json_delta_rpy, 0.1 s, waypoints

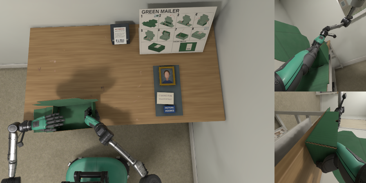R 603 -92 828, 79 0 -62, 0 100 0, 6, tips 15 35 124, 21 56 123, 4 57 124, -12 57 121, -28 58 109. L 513 136 802, -3 -63 -78, -24 76 -60, 28, tips 50 -106 74, 27 -144 97, 4 -153 102, -17 -145 98, -41 -122 86. Base. Camera 526 -355 1928, 18 0 -98, 0 -100 0

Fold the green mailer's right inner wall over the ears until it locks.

{"right": {"position": {"x": 5.4, "y": -1.0, "z": -20.5}, "rotation": {"roll": 0.2, "pitch": -2.2, "yaw": 0.5}, "grip": 0.00, "thumb": {"thumb_x": 1.0, "thumb_y": 12.6, "thumb_z": -3.9}, "index": {"index_x": 0.0, "index_y": -0.6, "index_z": -0.2}, "middle": {"middle_x": 0.3, "middle_y": -2.1, "middle_z": -1.1}, "ring": {"ring_x": 0.3, "ring_y": -1.9, "ring_z": -0.8}, "little": {"little_x": -0.1, "little_y": 0.3, "little_z": 0.0}}, "left": {"position": {"x": 3.1, "y": -1.3, "z": -8.9}, "rotation": {"roll": 0.8, "pitch": 1.7, "yaw": 0.1}, "grip": 0.31, "thumb": {"thumb_x": 0.4, "thumb_y": 1.0, "thumb_z": 3.0}, "middle": {"middle_x": 0.0, "middle_y": 0.2, "middle_z": 0.1}, "ring": {"ring_x": 0.0, "ring_y": -0.1, "ring_z": -0.1}, "little": {"little_x": -0.2, "little_y": 0.6, "little_z": 0.6}}, "base": {"forward": -0.3, "left": 0.0, "turn_left": 0.0}}
